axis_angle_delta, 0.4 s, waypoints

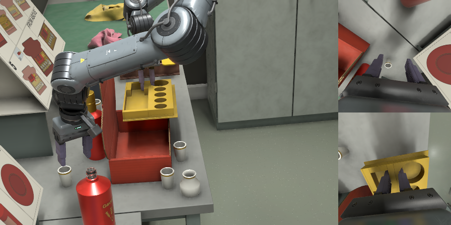R 300 -126 133, -1 9 -100, -100 -7 1, 23. L 455 346 168, 15 -10 -98, 81 58 6, 61. Base. Camera 109 1569 954, 7 -88 -48, -100 -4 -7

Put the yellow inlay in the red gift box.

right position: 2.1 12.4 -1.8; rotation: -0.98 -0.21 -0.06 5.0; gripper: 1.7
left position: 6.5 -10.7 -8.5; rotation: -0.40 0.09 0.91 10.3
base: 0.0 0.0 0.0
